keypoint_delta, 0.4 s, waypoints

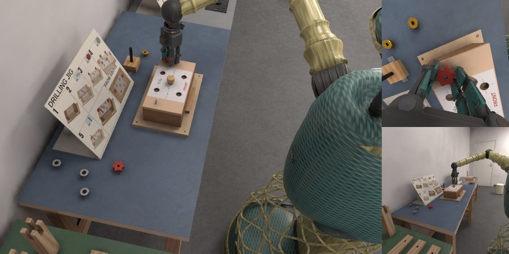R -14 984 1127, 0 100 0, 64 0 -77, 38. Base. Camera 1115, 6 79 61, 100 -7 0

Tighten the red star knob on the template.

R499501500490499512511499487 B500500500
